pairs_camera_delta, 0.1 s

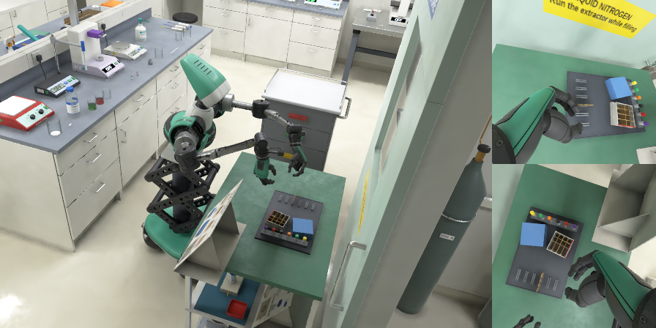R 124 61 1940, 46 33 82, -41 90 -13, 20, tips 15 29 124, 24 64 125, 6 64 126, -10 41 66, -21 39 59. L 236 42 2110, -51 84 -20, -80 -55 -24, 20, tips 15 -29 124, 24 -64 126, 7 -64 125, -10 -40 66, -22 -40 59. Base. Camera 1386, 9 -81 -58

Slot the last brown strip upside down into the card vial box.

R: position x=-6 y=-40 z=+4 rotation rx=+9.1 ry=+7.2 rz=-6.0 thumb thumb_x=+0 thumb_y=-1 thumb_z=+0 index index_x=+0 index_y=-1 index_z=+1 ring ring_x=+0 ring_y=+0 ring_z=-1 little little_x=+0 little_y=+0 little_z=+0 | L: position x=+8 y=+33 z=-8 rotation rx=+2.8 ry=+14.0 rz=-8.7 grip=+1 thumb thumb_x=+0 thumb_y=+0 thumb_z=+0 ring ring_x=+0 ring_y=+0 ring_z=+0 little little_x=+0 little_y=+0 little_z=+0 | base forward=+0 left=+0 turn_left=+0.0
